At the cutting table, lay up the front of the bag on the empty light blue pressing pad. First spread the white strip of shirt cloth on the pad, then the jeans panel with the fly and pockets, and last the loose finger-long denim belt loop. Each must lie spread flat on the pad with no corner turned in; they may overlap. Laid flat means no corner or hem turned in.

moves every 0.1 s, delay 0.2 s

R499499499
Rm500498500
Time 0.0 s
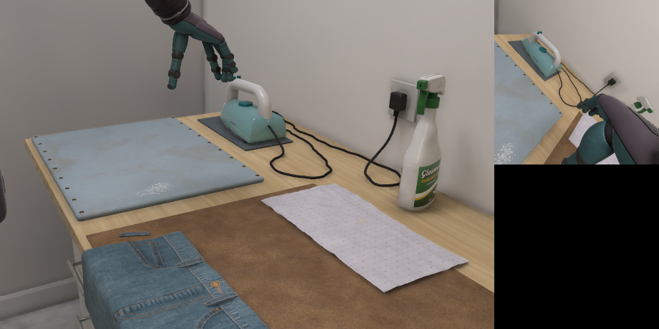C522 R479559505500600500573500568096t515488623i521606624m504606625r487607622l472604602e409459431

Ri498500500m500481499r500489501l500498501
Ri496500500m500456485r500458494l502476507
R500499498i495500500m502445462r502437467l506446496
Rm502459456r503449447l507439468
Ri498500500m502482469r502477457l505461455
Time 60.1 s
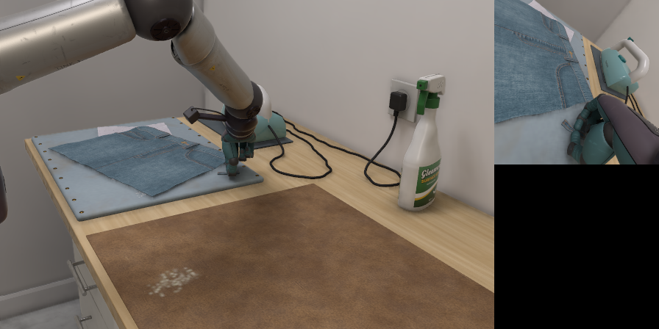C522 R495620530500600500488500599000t518536607i519552608m507544568r490541560l478540555e472517437

hold
R500499499
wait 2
Ri501498498m500500501r500500501l501500501
Rt500499499i500504499m500500502r500500502l501500502
Rt500495500i499510500m499501504l501499503
Rt499493501i498511500m499500506r500500502
Rt499494501i498510500m500500502r500500502l500499502
Rt499497500i499504500m500500502r500500502l500500502
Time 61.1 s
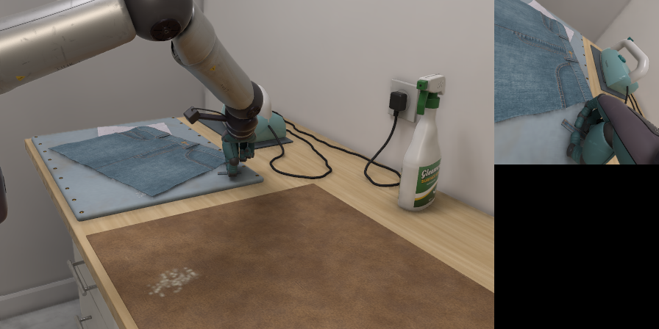C522 R495620530500600500488500599005t518532607i518561608m506544572r490541563l479539557e472517436

Rt500499499m500500501r500500502
hold
Rr500499501
hold
Rr500499501
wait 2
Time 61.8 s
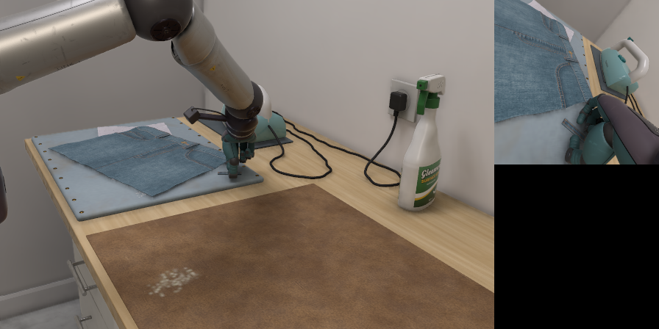C522 R495620530500600500488500599010t517529606i517565608m506544574r490540566l479539559e472517436

R500492499t499489501i499511500
R500483499
R501469496t498490501
R503458492t499496499
R508450483
R513447475
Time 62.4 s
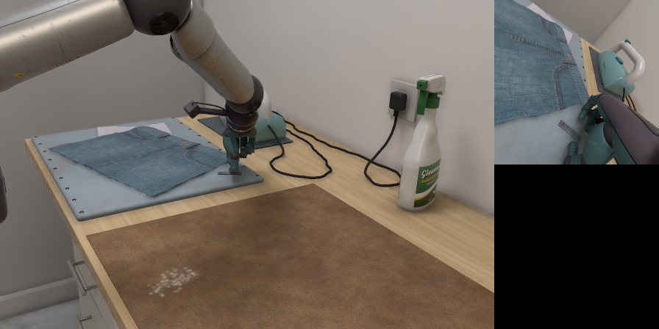C522 R495614530500600500488500599027t516518607i516576608m506544574r490540566l479539559e470512435

R517452467
R519460464
R517471468
R513480475
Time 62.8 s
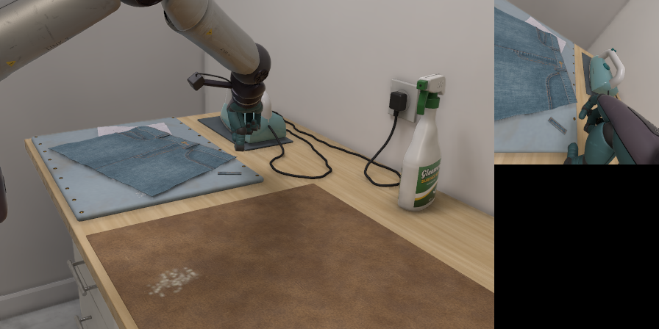C522 R500598522501600500489500599027t516517606i516576608m506544574r490540566l479539559e467503425

R508489485
hold
hold
hold
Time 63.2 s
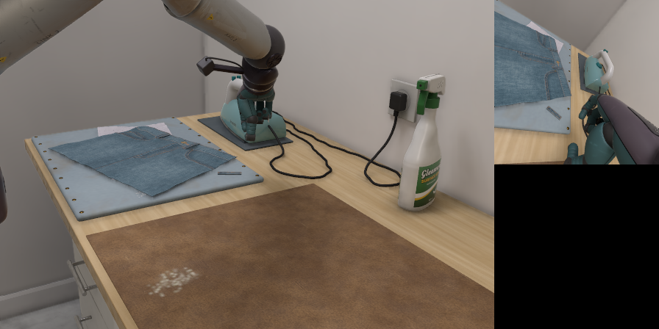C522 R504591514500600500489500599027t516517606i516576608m506544574r490540566l479539559e466501421

hold
hold
hold
hold
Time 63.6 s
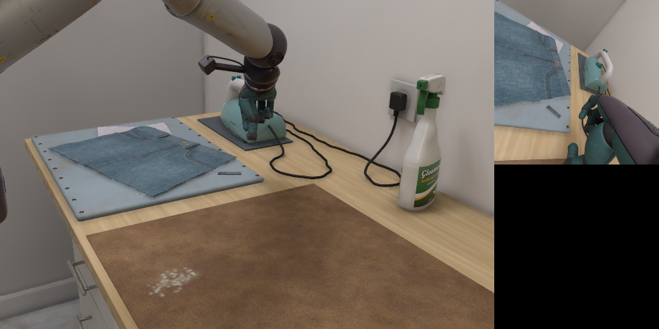C522 R504591514500600500488500599027t516517606i516576608m506544574r490540566l479539559e466501421

hold
hold
hold
hold
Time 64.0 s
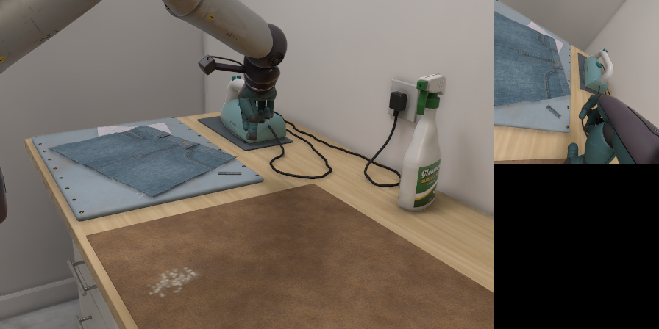C522 R504591514500600500488500599027t516517606i516576608m506544574r490540566l479539559e466501421

done
